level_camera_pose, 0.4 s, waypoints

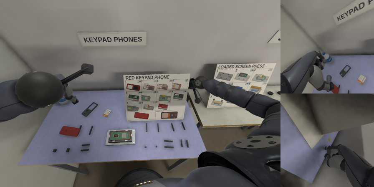R 253 573 550, 12 75 65, -99 15 1, 0, tips 33 78 94, 29 110 121, 5 40 64, -10 38 59, -22 37 54. L -272 325 283, -8 97 24, 66 23 -72, 28, tips 16 -17 107, 16 -77 108, 6 -44 74, -10 -40 66, -22 -39 59. Base. Head -19 49. Camera 609, 0 75 66, 100 0 0
R563643387512575565401515501000t500500500i500500500m500500500r500500500l500500500 L432581321492597524566523428028t500500500i500500500m500500500r500500500l500500500 B500500500 E500500

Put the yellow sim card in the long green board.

R564645387512575565401516501000m500500501
